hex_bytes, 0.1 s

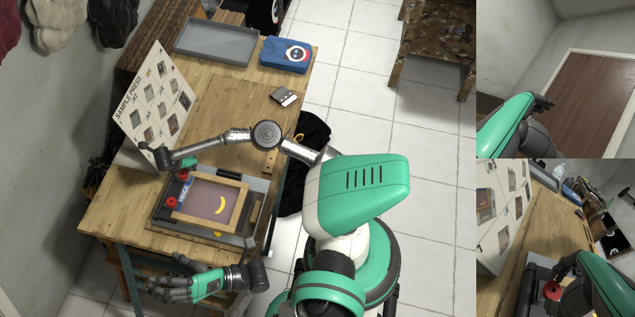R -142 1550 1169, -2 100 2, 57 -1 82, 32, tips 14 22 124, 24 67 125, 7 70 125, -10 43 56, -22 42 51. L -129 1183 608, -92 9 38, 38 44 82, 96, tips 15 12 123, 21 -106 124, 4 -106 125, -13 -107 122, -28 -104 102. Base. Camera 1640, 3 78 62, 100 -4 0

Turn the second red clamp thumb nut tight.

80080080080880257E8F180080080080081E8007FE8148048017F181B7FD7F7817800800800800800800000800800800800800800800800800800800800800800800800800800
